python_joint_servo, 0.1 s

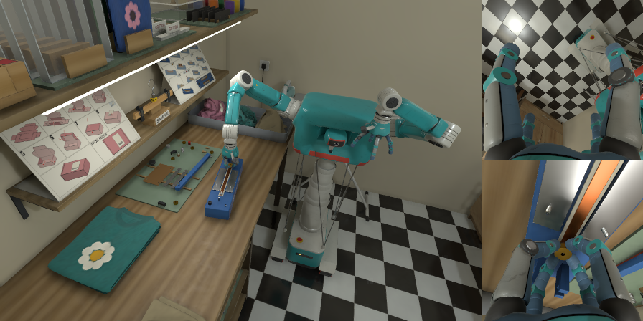R joints -48 136 26 98 -54 64 -63, 382 -484 907, -13 -3 -99, -25 -97 6, 16, tips 0 -13 122, 14 0 123, 0 16 123, -15 0 122. L joints 106 47 -52 94 -66 115 -11, 400 131 1164, 1 0 -100, 0 -100 0, 126, tips 0 73 123, 73 0 123, 0 -73 123, -73 0 123. Torso joints 383. Base. Camera 1490 -101 1773, -78 -23 -58, -31 95 4
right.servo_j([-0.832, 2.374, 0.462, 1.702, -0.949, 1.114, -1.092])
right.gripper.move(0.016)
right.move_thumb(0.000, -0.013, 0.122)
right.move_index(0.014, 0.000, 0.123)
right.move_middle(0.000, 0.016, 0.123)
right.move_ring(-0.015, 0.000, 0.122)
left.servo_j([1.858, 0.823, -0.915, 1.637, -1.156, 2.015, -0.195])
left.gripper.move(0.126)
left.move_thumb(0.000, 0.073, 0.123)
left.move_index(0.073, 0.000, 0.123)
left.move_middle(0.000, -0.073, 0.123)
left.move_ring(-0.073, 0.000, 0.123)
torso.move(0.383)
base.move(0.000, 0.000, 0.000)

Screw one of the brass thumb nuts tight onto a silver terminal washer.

right.servo_j([-0.797, 2.407, 0.400, 1.707, -0.909, 1.091, -0.628])
right.gripper.move(0.001)
right.move_thumb(0.000, 0.002, 0.114)
right.move_index(-0.009, 0.000, 0.108)
right.move_middle(0.000, -0.009, 0.108)
right.move_ring(0.007, 0.000, 0.109)
left.servo_j([1.859, 0.825, -0.914, 1.639, -1.155, 2.015, -0.194])
